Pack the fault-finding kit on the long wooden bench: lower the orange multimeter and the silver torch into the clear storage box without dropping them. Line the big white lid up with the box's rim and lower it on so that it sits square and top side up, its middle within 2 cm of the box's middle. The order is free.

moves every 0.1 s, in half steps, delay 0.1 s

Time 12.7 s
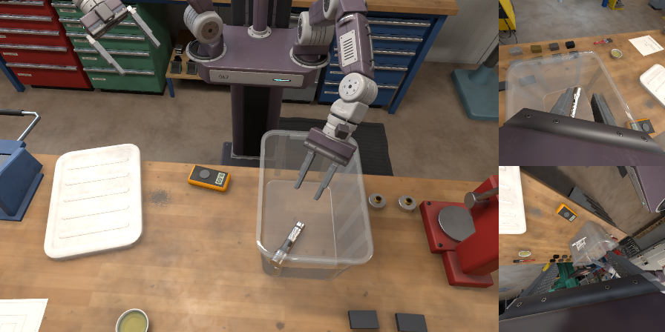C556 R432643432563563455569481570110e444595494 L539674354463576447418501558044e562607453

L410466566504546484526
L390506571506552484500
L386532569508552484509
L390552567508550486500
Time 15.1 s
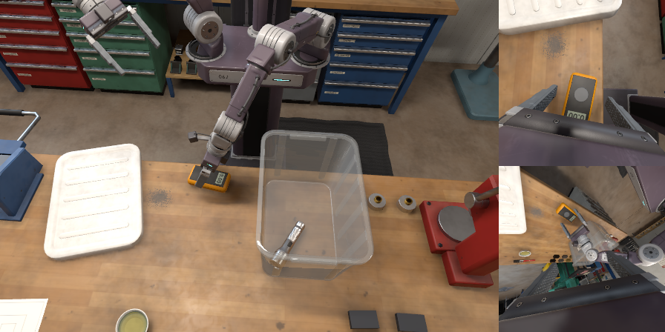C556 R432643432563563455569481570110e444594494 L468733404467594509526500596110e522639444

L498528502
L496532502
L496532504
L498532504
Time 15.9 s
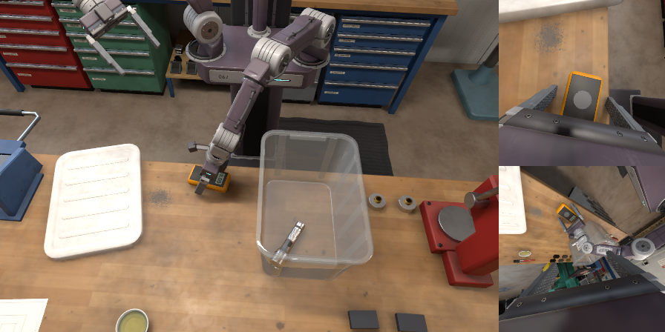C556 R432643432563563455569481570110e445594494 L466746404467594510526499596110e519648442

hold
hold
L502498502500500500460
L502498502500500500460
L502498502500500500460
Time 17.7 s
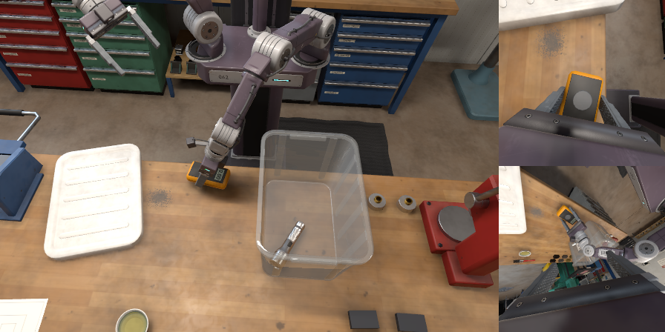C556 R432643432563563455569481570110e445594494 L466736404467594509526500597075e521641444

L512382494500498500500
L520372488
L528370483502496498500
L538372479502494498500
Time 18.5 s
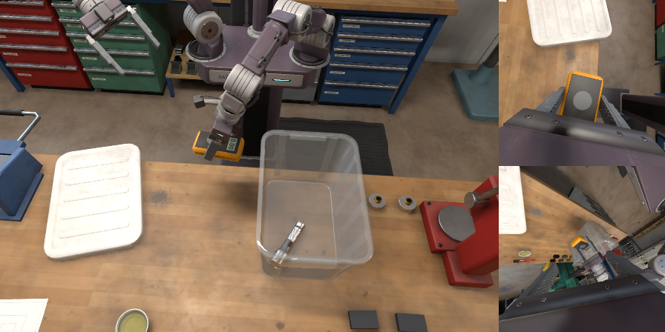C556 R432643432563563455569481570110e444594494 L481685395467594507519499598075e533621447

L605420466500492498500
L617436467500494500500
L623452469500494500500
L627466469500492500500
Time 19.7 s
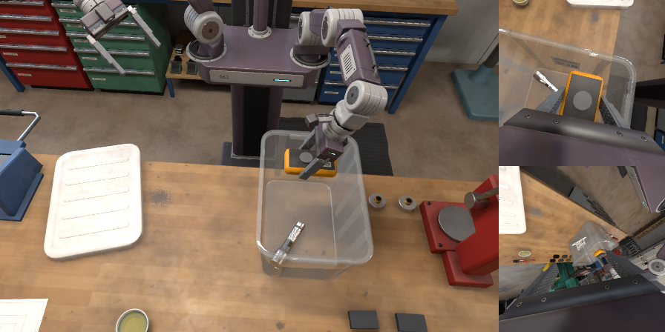C556 R433643431563563455569481570110e444594494 L540693378465594503507499600075e562622440

L490630504
L492630502
L494628500
L494616502
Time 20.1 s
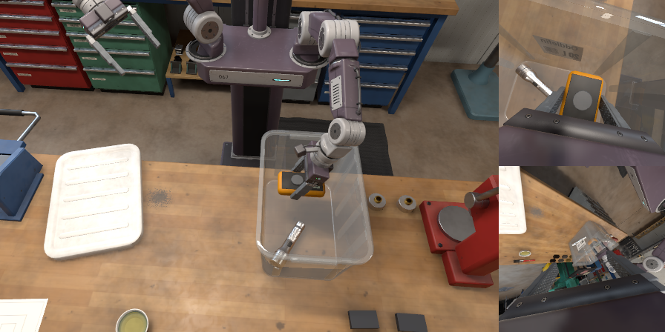C556 R432643432563563455569481570110e444594494 L538721378466594503506500600075e561631435

L494600504
L494578506
L496558504
L498542504500500500500
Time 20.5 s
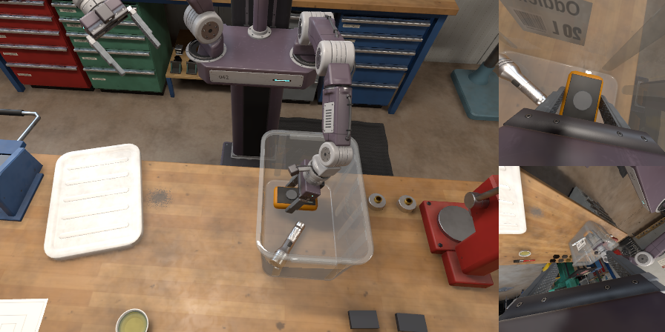C556 R432643432563563455569481570110e444594494 L537739379466594502506500600075e560641431

L500530502
L500518502
L500512502500500500516
L500506502
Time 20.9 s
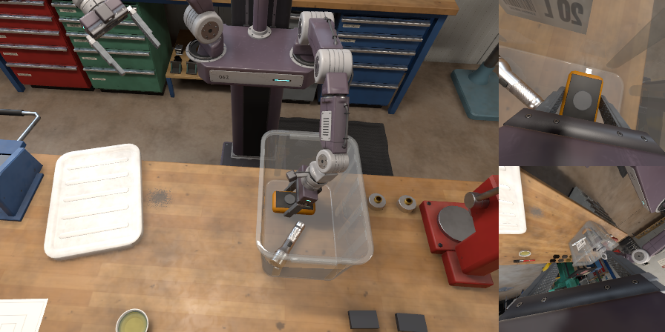C556 R432643432563563455569481570110e444594494 L536745379466594503506499600075e560645430

hold
hold
hold
hold
R490520492494494514494 L504468502
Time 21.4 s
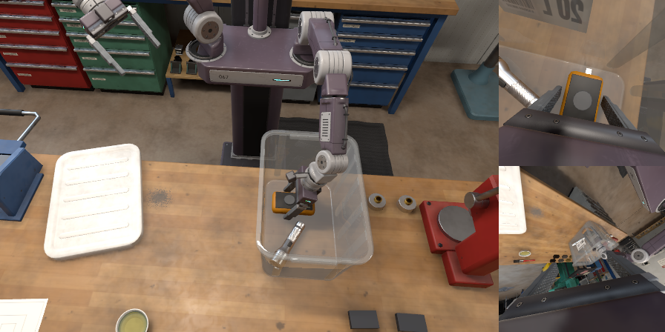C556 R432643432563563455569481570110e444594494 L536745379466594503506499600091e560645430

R476544483489488528485 L506436502
R467560477485484538500 L506412502
R461568471483480544481 L506402500
R457576465481478548500 L508388502500500500500
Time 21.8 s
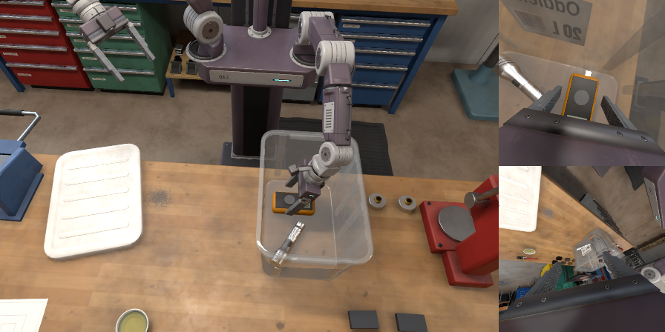C556 R427653427554572455563501577085e443595491 L537731379466594502506500600091e560634434

R451580463481476552488 L510378502
R449582461481474556500 L510374504
R447582459481474558489 L510374502
R445580459481474558500 L510374502
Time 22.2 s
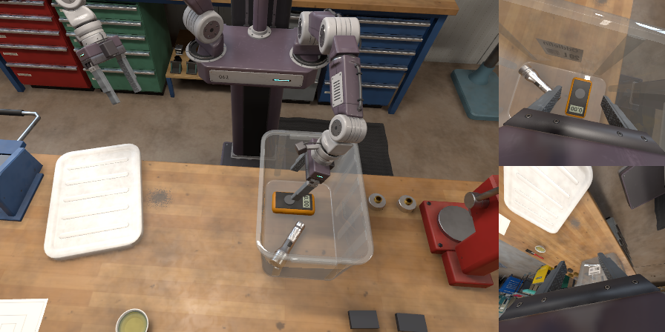C556 R416671418533582453541532585062e442597487 L539705379466594502506500600091e561623440

R445576459483474558488 L510374502
R445574457487474558500 L510378512
R445572455489474558489 L507386526504500500500
R445568455491474558500 L505414548510500500500
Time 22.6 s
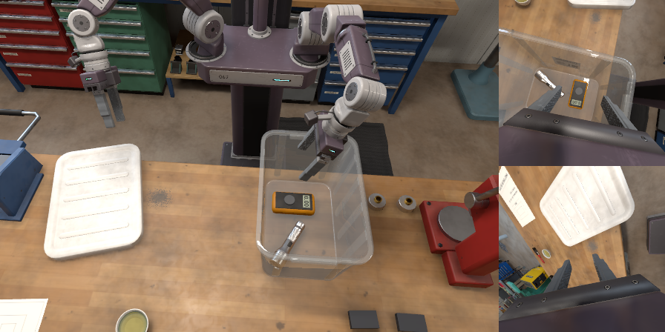C556 R405688409509585448505552585039e439600481 L541679380466594502506500600091e562619443

R445566455493474560487 L500446566512500502500
R447564455499474560500 L496474572512502502500
R447564455505476560488 L496490566510502500500
R449562455513476558500 L499498542
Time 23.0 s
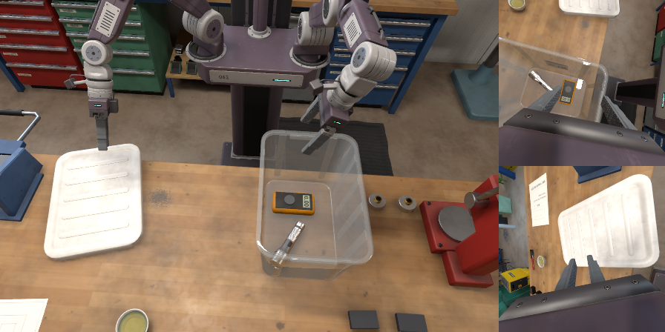C556 R393703399485582445466548581014e436607471 L541669392466594509506493600091e562609451

R449562455519478556486
R451562453523480555500
R457568457525482551500
R469570471523486539500
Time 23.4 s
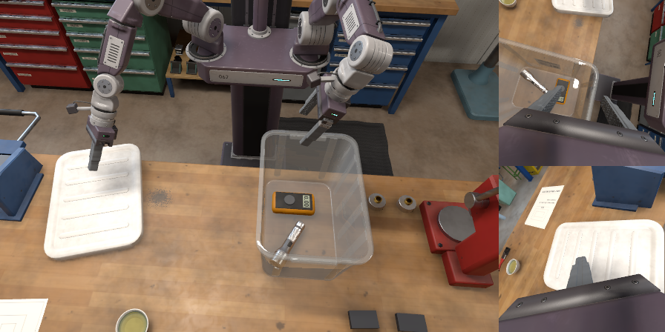C556 R382718389461579452439518577000e434620457 L540669395466594510506491599091e561608452

R480570488519492526500
R490556494
R500540498500500502500
R504520500
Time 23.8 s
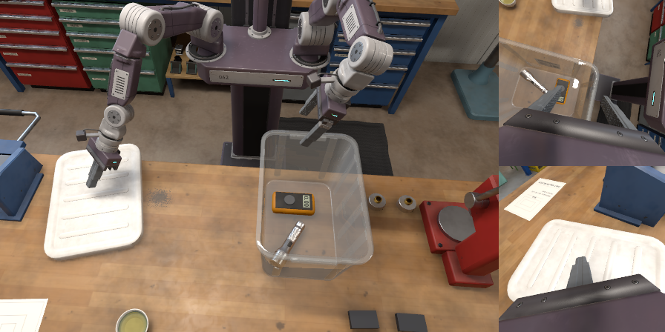C556 R379732386452577458434499575000e433631450 L540669396466593510507491599091e561608453

R502506502498500500500
L502500502
R502498502
hold
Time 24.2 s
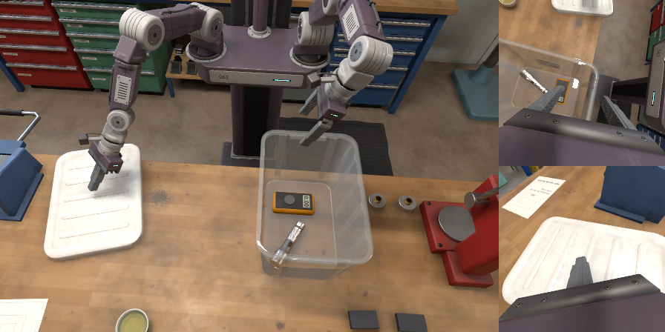C556 R379733386452577458434500575000e433632450 L540669396466593510507491599091e561608452

hold
R502496504
hold
R502496504
hold
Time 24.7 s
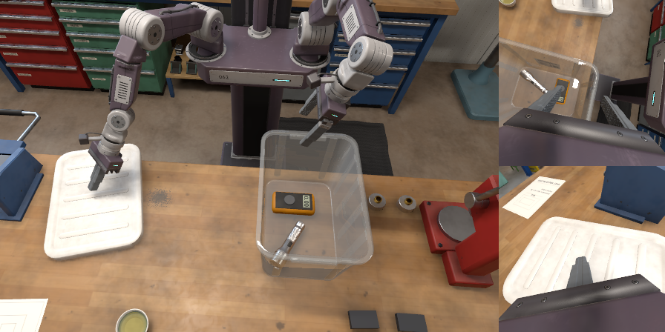C556 R379733386452577458434500575000e433632450 L540669396466593510507491599091e561608452

hold
hold
R502508502
R502518502
R502524502
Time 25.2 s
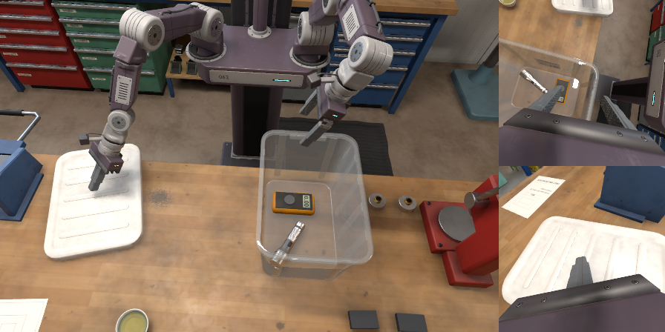C556 R379735386452577458434500575000e433633450 L540669396466593510507491599091e561608452

R502522504
R500518504
R500512502
R502508502
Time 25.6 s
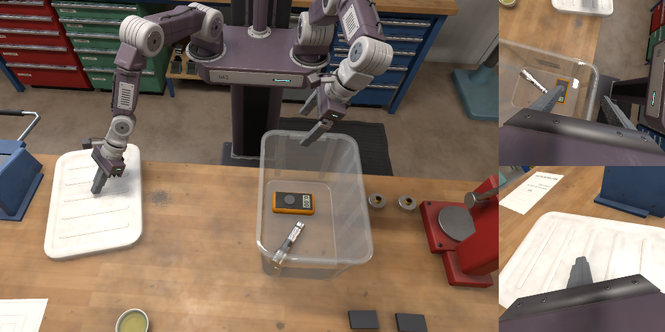C556 R379740386452577458434500575000e432637448 L540669396466593510507491599091e561608452

R502506502
hold
hold
hold
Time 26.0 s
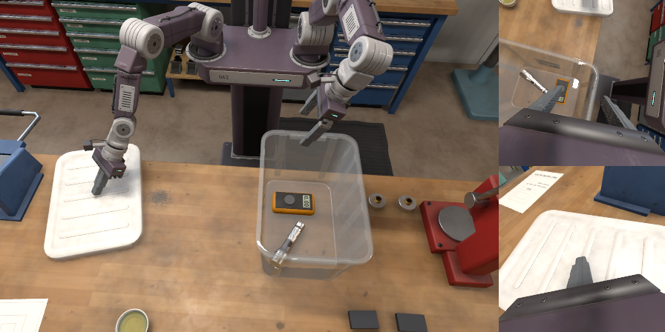C556 R379741386452577458434500575000e432638448 L540669396466593510507491599091e561608452

R502500504
R502504502
R502506502
R502506502
R502510502
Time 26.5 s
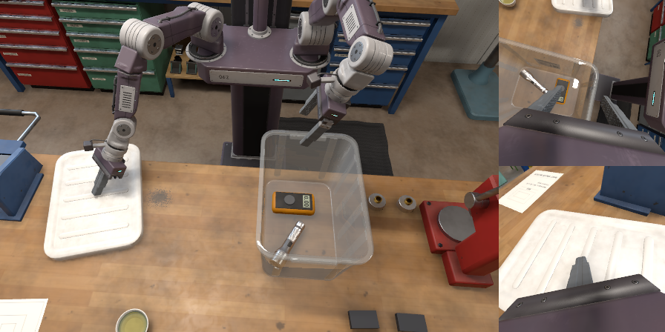C556 R379741386452576457434500575000e431638448 L540669396466593510507491599091e561608452

hold
R508510504
R520510504
R534508507
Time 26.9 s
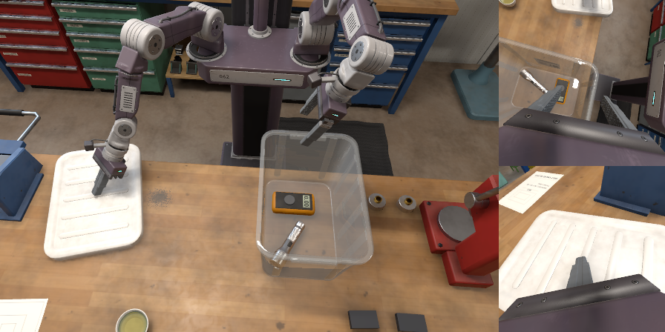C556 R379741386451576457434500575000e432638448 L541669396466593510507491599091e561608452

R542508507
R552508509
R564506509
R572506510
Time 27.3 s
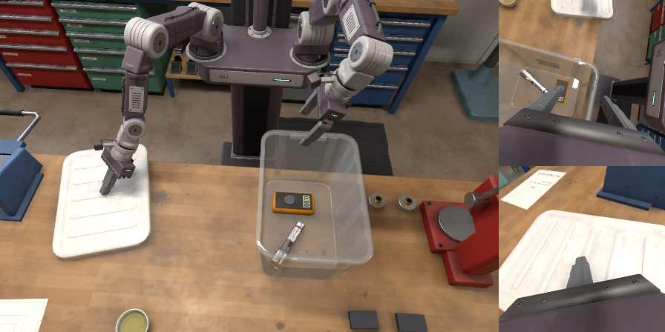C556 R388741387451576457434500575000e438635446 L540669396466593510507491599091e561608452

R576506510
R576506512
R576506512
R576506510
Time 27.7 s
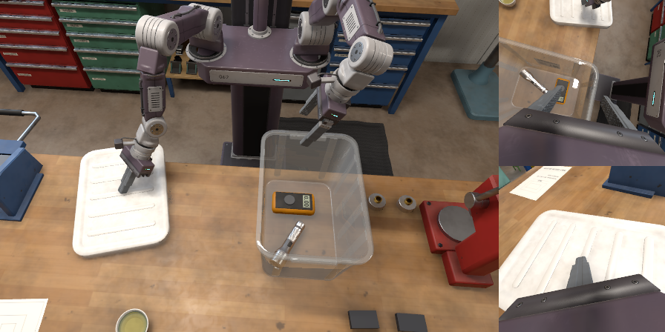C556 R404741388451576457434500575000e447632444 L541669396466593510507491599091e561608452

R574506510
R568506510
R558506509
R546506507
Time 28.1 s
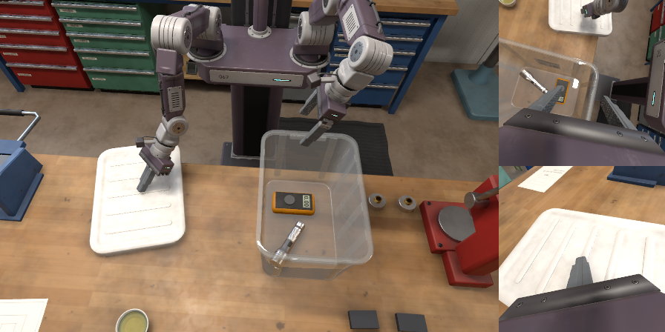C556 R418741390451576457434500575000e456630442 L541669396466593510507491599091e561608452

R536506507
R524506505
R512506504
hold
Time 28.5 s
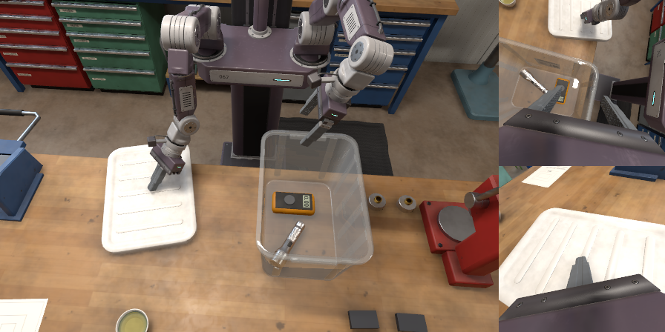C556 R424741390451576457434500575000e460630442 L541669396466593510507491599091e561608452

hold
hold
R500476506502502496500 L470504501494510494492
R498444506 L440510503488522488482
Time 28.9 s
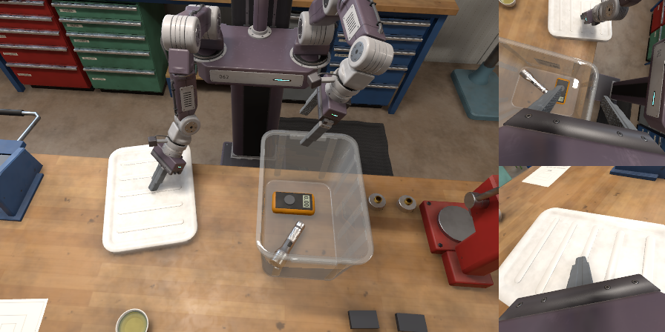C556 R425740391452577458434500575000e460628443 L538669395468594510509493599090e560608453

R484424498504492496500 L420512506484530484500
R468424489506478496500 L410516508480534480488
R440436481510460494500 L398524508477538477500
R415452476512448492500 L392530504473542475487
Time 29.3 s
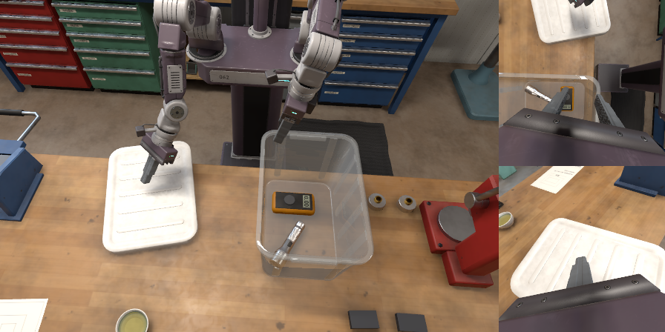C556 R418725388461580455423499564000e453616452 L520674396484599503533503594061e547606456

R399464474508442492500 L392542502471544475500
R397472476504440494500 L394554502471546475487
R400486484504438496500 L402566504471546475500
R404498488502438498500 L410572504471546475487
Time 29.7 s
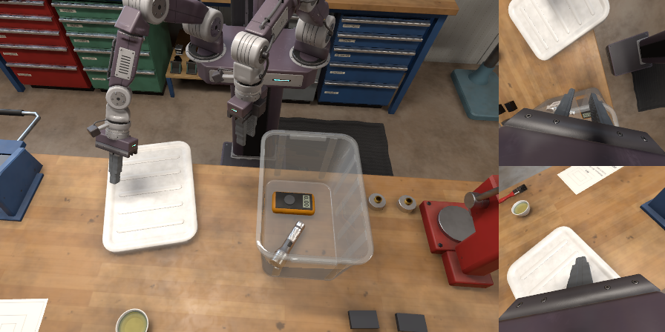C556 R396719383487584448403500525000e433620458 L497685397501599484564511576035e532609460

R414514494498440500500 L416578504471548475500
R430530498496446500500 L418584504473548475488
R462550505496460500500 L424590504473548475500
R492562508498476502500 L428594502473546475490
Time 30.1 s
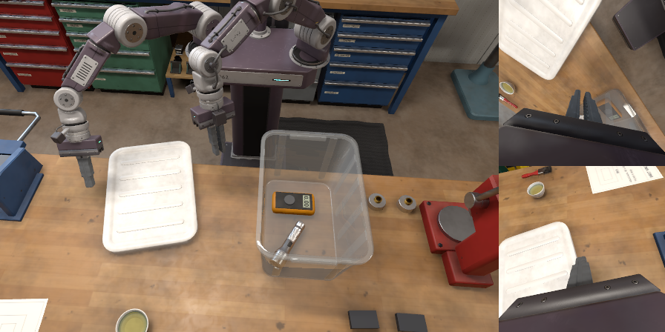C556 R381727383509584446401501486000e417640459 L478703397510592462588509546010e517618463

R506556504 L438600503476542479500
R508544500498500502500 L448602501478538483500
R506524498 L462596501484528488500
L476584501492516494500
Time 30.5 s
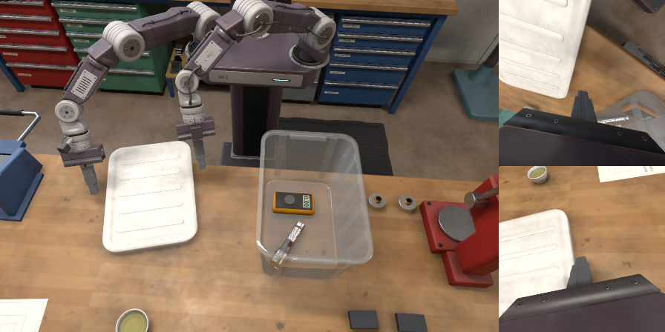C556 R381737383510584446402500482000e415648458 L466724398510584446598500519000e504633464

L488566498
L496550498
L502526498
L504508500
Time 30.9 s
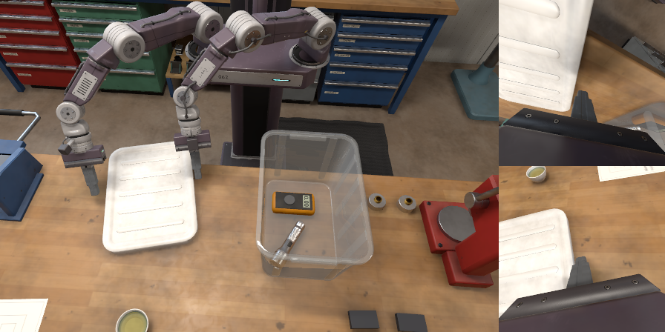C556 R381737383510584446402500483000e415648458 L463735397510583445599500517000e501642463

hold
hold
R506510502498502500500 L502510500
R510522504 L500524500
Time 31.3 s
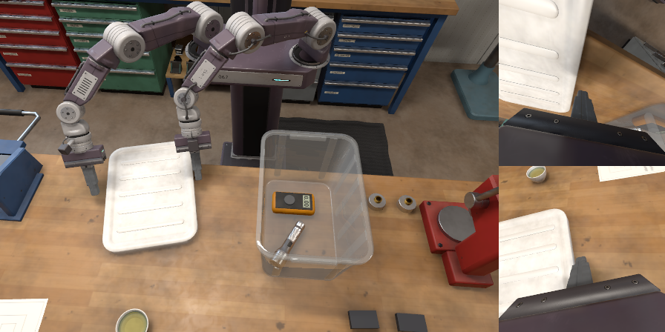C556 R381738383509583446401500483000e415648458 L463736397509583445599500517000e501643463

R510528504 L500534500
R508528502498500500500 L500534500
R510526502 L498528500
R510518504 L496522502
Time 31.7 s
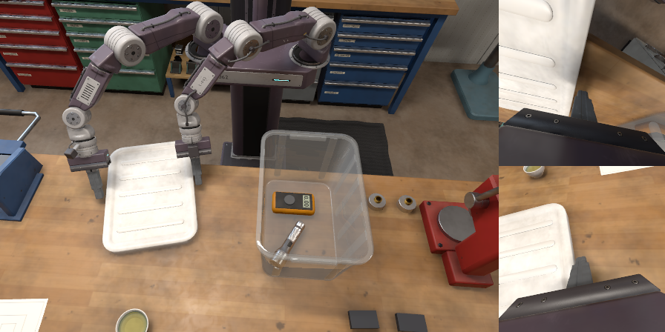C556 R383744383510583445401500483000e415651457 L463744396510583445598500517000e500649462

R512508506 L492512502
R514502506 L490504502
R514498502 L492500502
R512498502 L494498500
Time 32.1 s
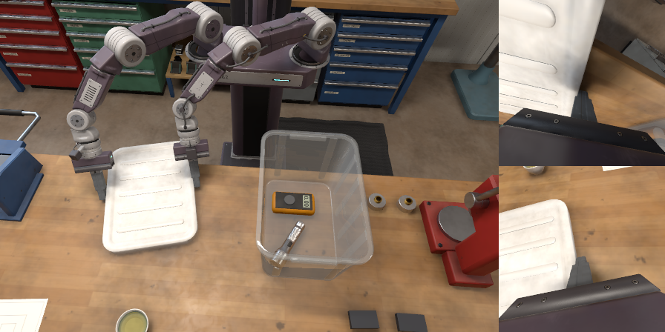C556 R384745384509583444401500484000e415650457 L461746396510583445598500517000e499653462

hold
hold
R516472502 L496472498498502502500
R518444504500500498500 L498444496498504502500
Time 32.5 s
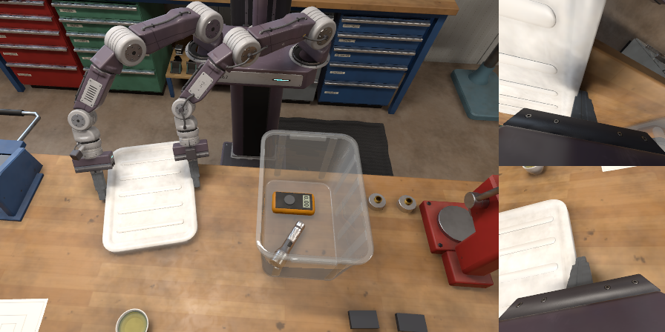C556 R385744383508583444401499484000e416648457 L461744396511583445598499517000e499652462

R520424506500502498500 L500418496
R522414507 L502406498498504502500
R522404507500500496500 L504396496498504502500
R522396505500502496500 L504390494498504502500
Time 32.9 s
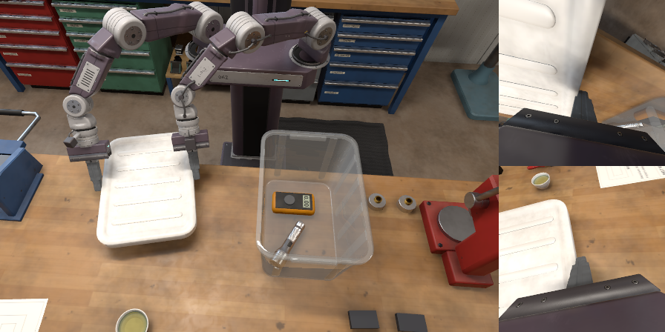C556 R386726384507582444401499486000e419634460 L463727395510583445599498515000e503638463

R522392505 L504386494500504502500
R524392505500502496500 L504386494500504502500
R526392505 L508386492498504502500
R530392503500502496500 L512386492498506502500
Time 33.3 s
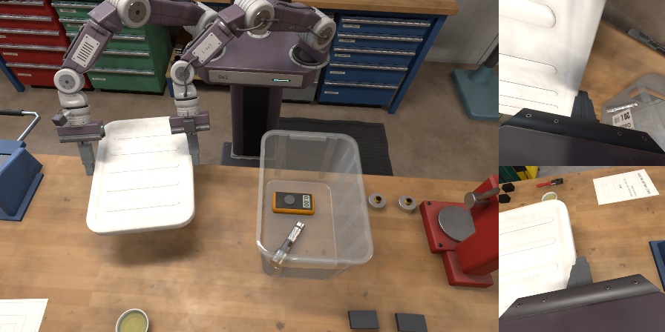C556 R388704384505582443401499489000e425620464 L465704393509583444599498513000e509625465

R540396501500502496500 L522390491498506502500
R554402499500502494500 L534396487498504502500
R570410496500502494500 L552404483498504502500
R584422494498502496500 L566416480498506502500
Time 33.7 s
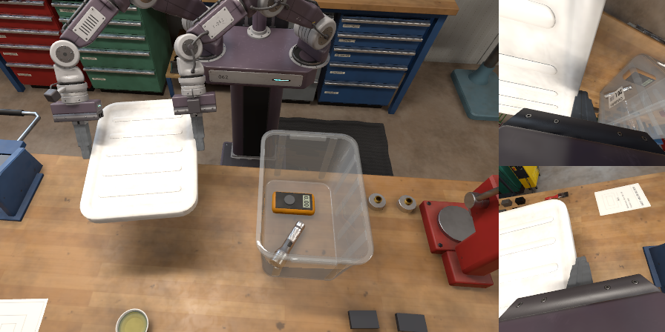C556 R396684384505582443400500492000e434610469 L474683390508582444600497509000e518613468

R598438490498502496500 L581434476498506502500
R608454486500502496500 L589450476498506502500
R612472485500502496500 L595466474
R614484485500502496500 L597480474498504500500
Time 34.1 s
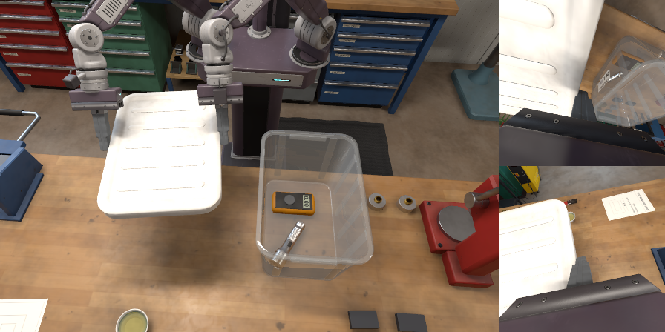C556 R416674381503582443400501496000e446602473 L493673385506582443600497506000e532603470

R616492485500502496500 L599488474498504500500
R618496485 L599492474498504502500
R618498485498500496500 L601494474498504502500
R618498485498502496500 L601494474498504500500
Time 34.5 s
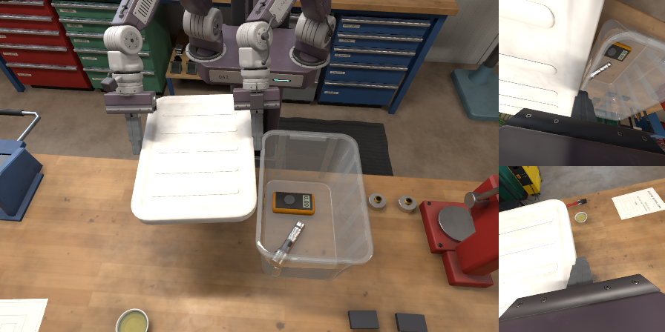C556 R438674377502582442400501498000e456599474 L515672379504582443600497503000e543598471

R618496485500502496500 L601494474498504500500
R616496485500502496500 L599494474
R616498483 L599494474498504502500
R616498483498502496500 L599494474
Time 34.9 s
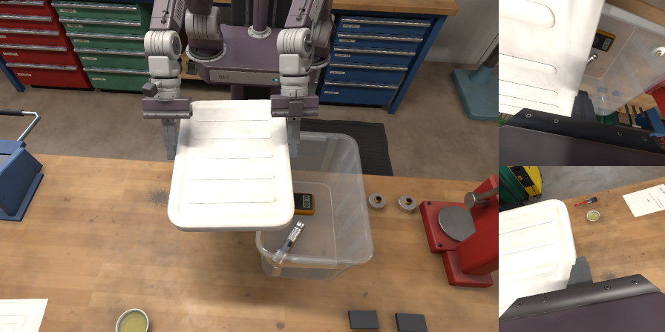C556 R460674373501582442400501501000e464598473 L538672373503582442600496500000e552597471

R618496483 L599492472498504500500
R618496483498502496500 L599494474498504500500
R616498483 L599496474498504500500
R616500483498500494500 L597502476
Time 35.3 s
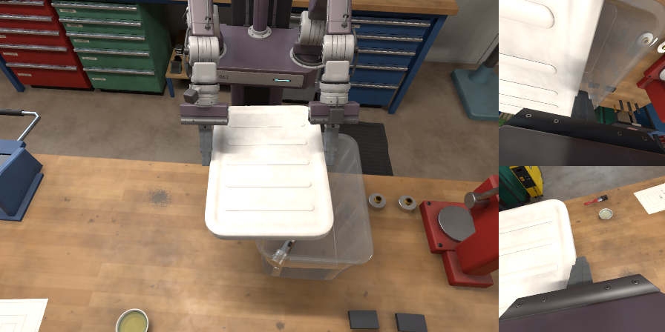C556 R483675369499581442400502504000e473601469 L560671367502581442600496497000e559598468

R608506484498500494500 L591508478498502500500
R596514486498502496500 L578514480498504500500
R576516492 L556516485
R556516495 L536516491
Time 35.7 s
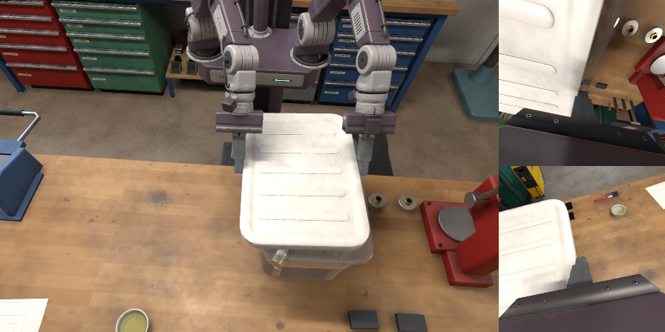C556 R501678365499581442400502506000e481606464 L578675362501581441600495495000e566601462

R538516499498500496500 L520516496500502500500
R528514501 L510516498
R520506500 L502510502
hold
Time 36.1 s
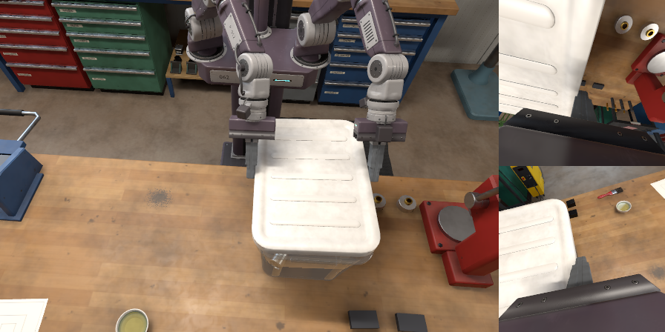C556 R506682365499581442400503507000e484608462 L583678360502581441600494495000e569603460

L490498504
hold
hold
R506498500 L488504504
R506502502 L488508506
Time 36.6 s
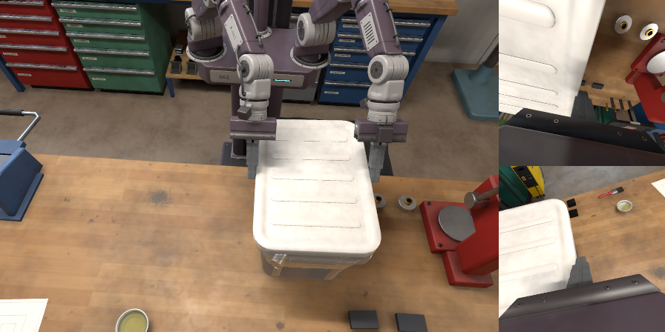C556 R506682365499581442400503506000e484608462 L583678360502581441600494495000e569603460

R504504502 L486510506
R504502502 L486508506
R504504502 L486510506
R506504502 L488510504
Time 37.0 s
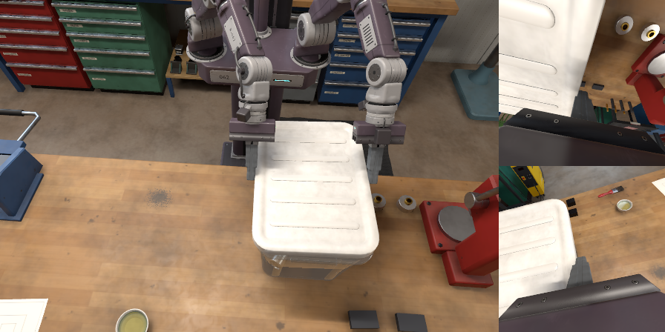C556 R505684365499581442400503506000e484609461 L583680360502581441600494495000e568603459

R508506500 L490510504
R510506500 L492508504
R512502498 L494506500
R514496496 L496502498
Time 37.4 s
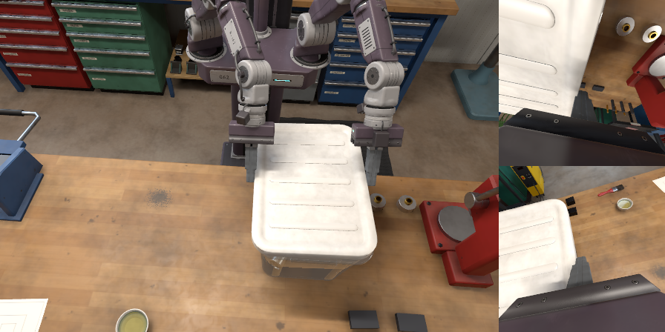C556 R505687365499581442400503506000e484609461 L583683360502581441600494495000e569604458

R514496492 L496500496
R516496492 L498498496
R516494492 L498498496
R514494494 L494502498500502504500
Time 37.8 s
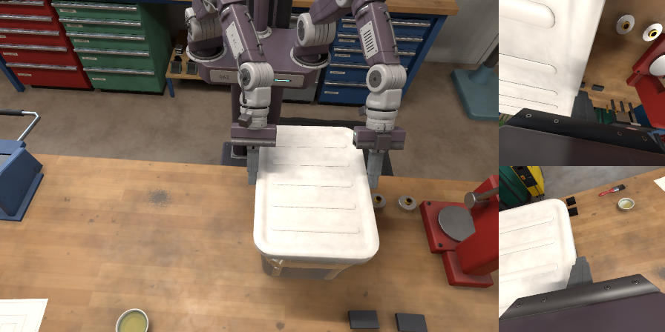C556 R507687363499581442400503506000e485611459 L584683359502581441600494495000e570605457

R510496498500498498500 L492506502502502506500
R510496500500498500500 L492510502
R510498500500500502500 L492512502502500504500
R510500498 L492512504504500504500
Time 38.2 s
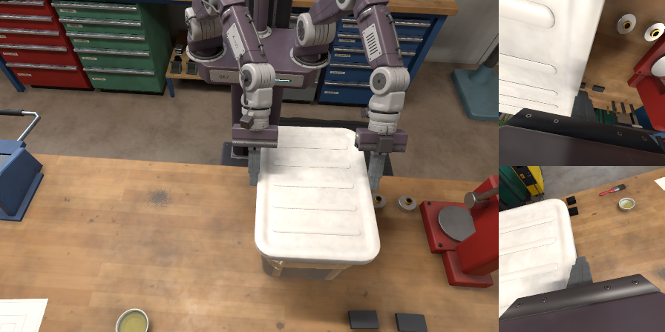C556 R507687363498582443400502506000e486612458 L585685358500581442600496494000e571606456

R510502498502498500500 L492512504504500506500
R510504498502498500500 L492514502504502506500
R510506498 L492516502
R510510498500498500500 L492516502
